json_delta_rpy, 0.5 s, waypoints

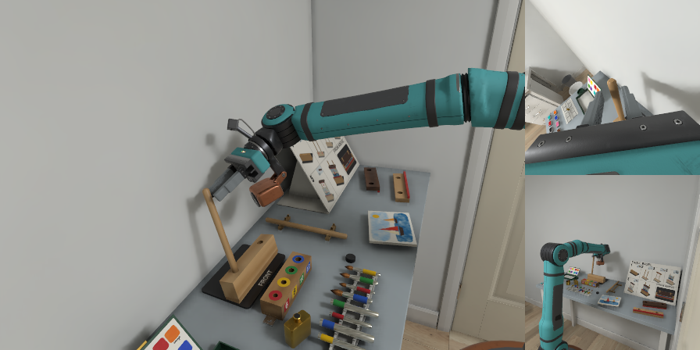R 783 194 259, 37 81 -46, 85 -49 -18, 32. Camera 356 695 588, 47 -78 -42, -87 -48 -8

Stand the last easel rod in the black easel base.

{"arm": {"position": {"x": -38.6, "y": -57.4, "z": -7.8}, "rotation": {"roll": -13.9, "pitch": -10.2, "yaw": 7.8}}}
